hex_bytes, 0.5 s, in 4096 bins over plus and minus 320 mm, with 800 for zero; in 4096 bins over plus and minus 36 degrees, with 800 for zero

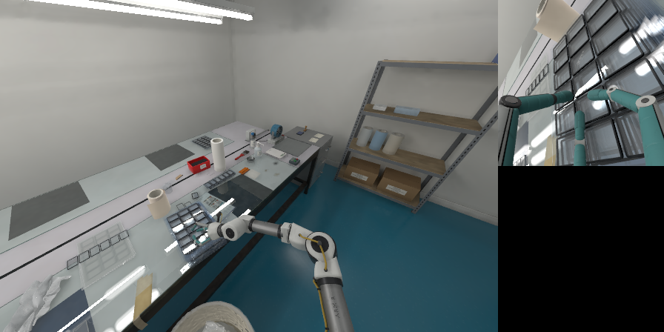R -295 817 537, -79 53 30, 49 85 -19, 26, tips 0 -20 200, 17 8 199, -18 8 199. Base. Head -35 35. Camera 942, 0 57 82, 100 0 0

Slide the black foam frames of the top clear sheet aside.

7F08117F1800800800D4C8008008008028078057FC80A803800800800800800
